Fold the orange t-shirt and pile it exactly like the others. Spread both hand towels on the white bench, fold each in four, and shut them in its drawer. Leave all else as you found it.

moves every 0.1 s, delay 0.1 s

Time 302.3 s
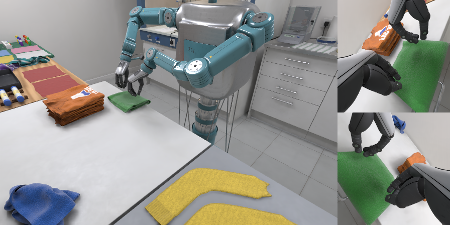C533 R432621512500600500455500411005t515537624i521556626m504556625e449540598 L454621488500600500597500525003t515462624i521444625m504444625e527575438

hold
R503493495499500501500t500495500i500506500m500506500 L502494490499499501500t500506500i500494500m500494500
R505485490498500501500t500489500i500511500m500511500 L504487479499497502500t500512500i500488500m500488500
R506481487497500501500t500484500i500516500m501515500 L506484472499496503500t500517500i500483500m500484500
R506482487497501501500t500482500i500518500m501517500 L506484471499495503500t500518500i500482500m500483500
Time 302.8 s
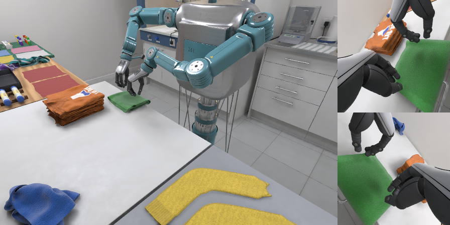C533 R433618510499600499455498411014t515533624i521561625m504561625e449540598 L455619484499600499596501527013t515467624i521439625m504439625e528574435

R505481486497501502500m500513500 L505484471499495503500t500513500m500487500
R505480484497501502500t500492500m500508500 L505483469499495503500e509490476
R505480482497501502500 L506483465498495504500e509485472
R505480480496501502500 L506483462498494504500e511487473
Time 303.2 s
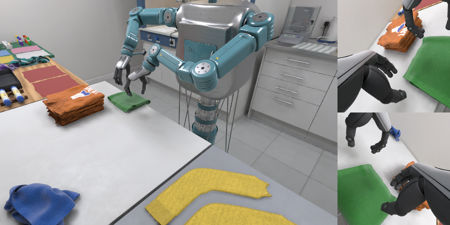C533 R435610504497600494454493412048t515516624i521579625m504578625e449541598 L457612471494600498594506533048t515484624i521422625m504421625e532572425

R505481478496501502500 L506483460498494504500e515491474
R504481477496501502500 L505482458499494504500e517492475
R504482476496500502500 L505483456498495504500e519492475
R504482474495500502500e494527480 L505484454498496504500e521491475
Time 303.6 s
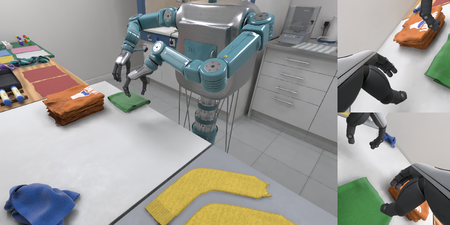C533 R437602494494599489453487413050t515514624i521579625m504579625e448551594 L459604454488599495590513541050t515486624i521421625m504420625e538567414

R502483472495500502500 L505484453497496504500e523490475
R501484470495499502500 L505485452497496504500e523490477
R499485469496499503500 L505485452497496504500
R498485469496499503500 L504486452497496504500
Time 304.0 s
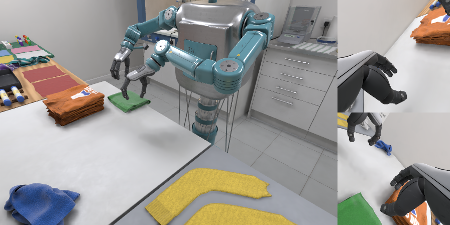C533 R438595483491598482454480414050t515514624i521579625m504579625e445563584 L461597434482598490587520546050t515486624i521421625m504420625e547563403

R497486469496499502500 L503487453498496504500
R496488469495500502500 L503488454498497504500
R495490469495500502500 L503489456497497504500
R495491470496499502500 L503491458497497504500e518492489
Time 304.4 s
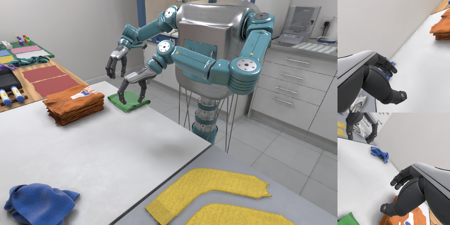C533 R436589469488596476455473415050t515514624i521579625m504579625e442571571 L462592414477596486583527549050t515486624i521421625m504420625e557561396

R494492472497499502500 L502492461498497504500e516492491
R494493473496500502500 L501493463498497503500
R494494474496500502500 L501493466498498503500
R494495476497499502500 L501495467498498503500
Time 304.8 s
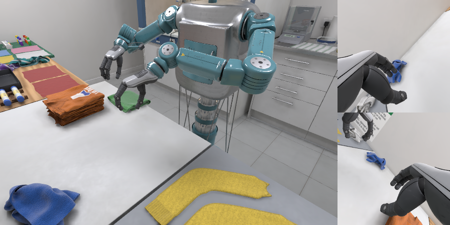C533 R434585457485595471457468416050t515514624i521579625m504579625e441575559 L462588397473595482579532552050t515486624i521421625m504420625e564558392

R493496477497500502500 L501496469499498503500
R494497478497500501500 L501496472499498503500
R497498486 L500497482499498502500
R499499495
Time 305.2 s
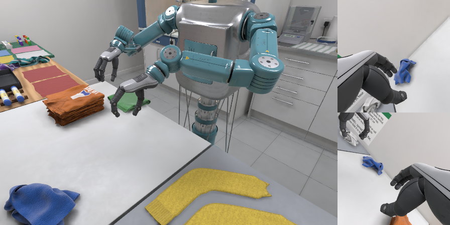C533 R431583447484593467458463417050t515514624i521579625m504579625e441577550 L463586384470593479576537553050t515486624i521421625m504420625e568557391

hold
hold
hold
L501501500
L502500500 B500501498
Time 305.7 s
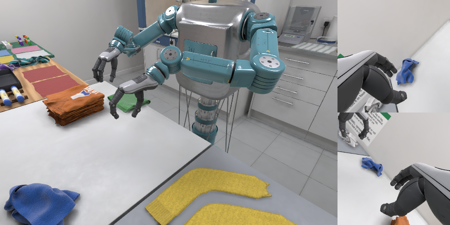C533 R431583445483593467458463417050t515514624i521579625m504579625e441577548 L463586382469593478575537554050t515486624i521421625m504420625e568557391

L504500499 B501501496
L505500499500499500500 B502502495
L506500498500498500500 B502502493
L508500497500498500500 B502503491
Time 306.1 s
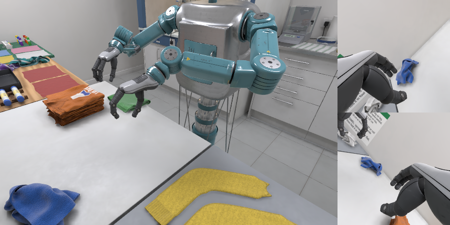C533 R430583446483593467457463418050t515514624i521579625m504579625e442577549 L463586382469593478576538554050t515486624i521421625m504420625e568557390

L510500497500498500500 B502503490
L511500497500497500500 B503504488
L512500497500497500500e509497497 B504505487
L513500497500497500500 B504505485
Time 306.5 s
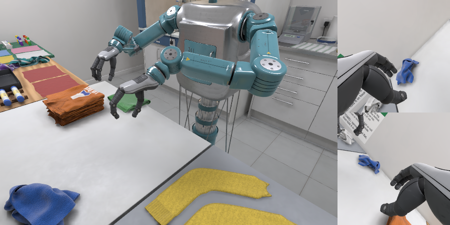C533 R428583449482593467454463419050t515514624i521579625m504579625e443577551 L463586382469593478575538554050t515486624i521421625m504420625e567557387

L515500496500496500500 B504505484
L517501496500496500500 B504506482
L517500496500496500500 B505506481
L519500494500496499500 B505507480
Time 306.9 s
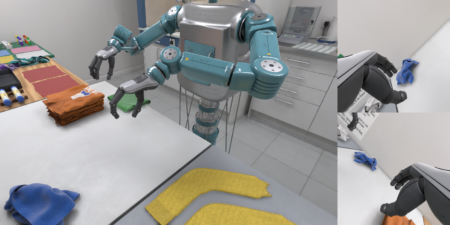C533 R425583452480593468450463422050t515514624i521579625m504579625e446577554 L463586382469593478575538554050t515486624i521421625m504420625e566557382

L519500495500496499500 B505507480
L520500495500495500500 B506507479
L521500495500495500500 B506507478
L520500495500495500500 B506508477
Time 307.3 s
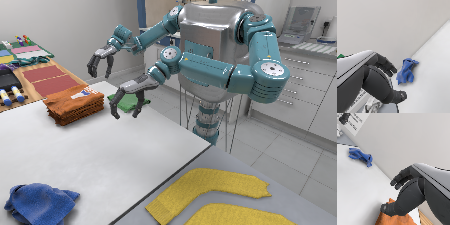C533 R422583457478593470445463425050t515514624i521579625m504579625e449577557 L463586382469593478575538554050t515486624i521421625m504420625e564557376

L522500495500495500500 B506508476
L522500495500495500500 B506508476
L522500494500495499500 B506508476
L522500494500495499500e515495496 B506508476
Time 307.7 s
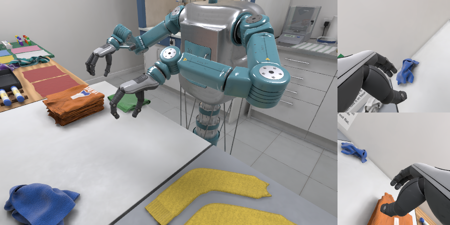C533 R418583463476593471440463429050t515514624i521579625m504579625e452577560 L463586382469593478575538554050t515486624i521421625m504420625e561557370

L522501494500495500500e516494496 B506508477
L521500495500495500500 B506507477
L521500495500495500500 B506507477
L521500495500495500500 B506508477
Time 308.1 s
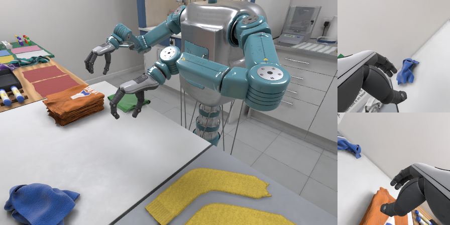C533 R415583469474593473435463434050t515514624i521579625m504579625e456576563 L463586382469593478575538554050t515486624i521421625m504420625e557555364

L521501495500495500500 B506508478
L520500495500496499500 B506507479
L518500496500496499500 B505506480
L517500496500496500500 B505506481
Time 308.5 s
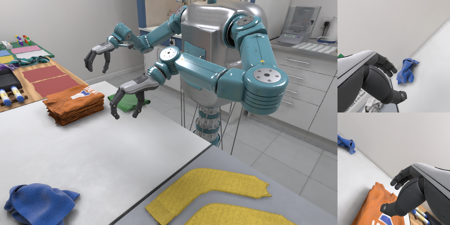C533 R413583474472593475431463438050t515514624i521579625m504579625e460577566 L463586382469593478576538554050t515486624i521421625m504420625e553554358

L517500496500496500500 B504506482
L516500495500496500500 B504506483
L514500496500496500500 B504505484
L513500497500497500500 B504505485
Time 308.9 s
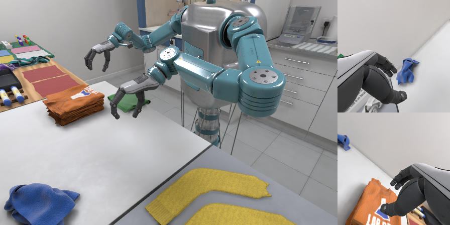C533 R411583479471593476427463442050t515514624i521579625m504579625e464577568 L463586382469593478575538554050t515486624i521421625m504420625e550553354

L512500498500497500500 B503504487
L511500497 B503504489
L509500498500498499500 B503503491
L507501498500498499500 B502503492
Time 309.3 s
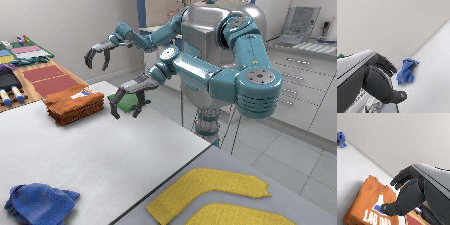C533 R410583482470593478425463445050t515514624i521579625m504579625e466577570 L463586382469592478575538554050t515486624i521421625m504420625e547552352

L505501498 B501502494
L504500499500499500500 B501502495
L503499500
hold
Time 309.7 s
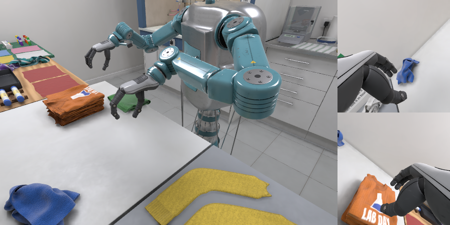C533 R410583484470593478424463447050t515514624i521579625m504579625e468577570 L463586382470593478575538554050t515486624i521421625m504420625e545552350

hold
L500500500
hold
hold
hold
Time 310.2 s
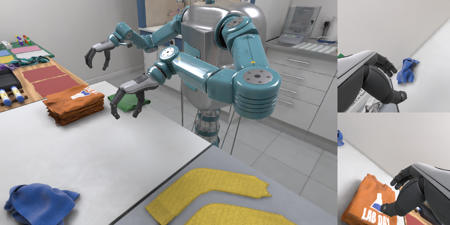C533 R410583484470593478424463446050t515514624i521579625m504579625e468577570 L463586382470593478575537554050t515486624i521421625m504420625e545552350

L498504493499502501500t500496500i500503500m500503500
L495508485499504502500t500494500i500505500m500504500
L494511480499505503500m500504500
L493512480499505503500t500496500i500505500m500504500
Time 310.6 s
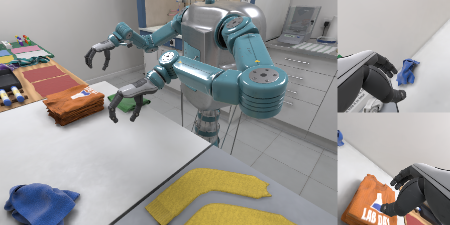C533 R410583484470593478424463446050t515514624i521579625m504579625e468577570 L462588378467592478577539551043t515482624i521424625m504423625e548551350

L492512481499506503500t500497500m500504500
L491513480499506504500t500499500i500501500m500500501
L490515479498507504500t501495499i500503499m500501500
L489517478498507504500t501500500i500501500
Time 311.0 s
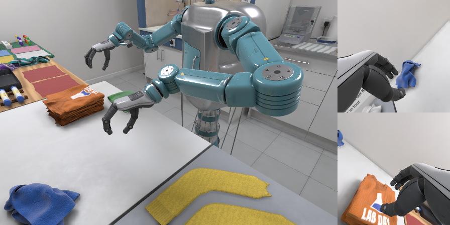C533 R410583484470593478424463446050t515514624i521579625m504579625e468577570 L458593370461590480579544544037t515479624i521428625m504426625e555549349

L487518478498508504500t500497500i500503500m500502500
L486519478499508505500t500501501i500499501
L486521478499508505500t500498500i500501500m500501500
L485522479498509505500t500501500i500499500m500501500
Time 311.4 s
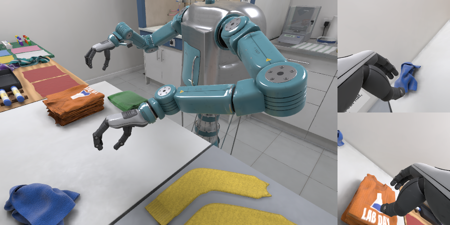C533 R410583484470593478424463447050t515514624i521579625m504579625e468577570 L452601360454587482580550533033t515477624i521430625m504428625e558549349

L484522480498509505500
L483522481498508505500
L484522482498508505500
L484522484498508505500
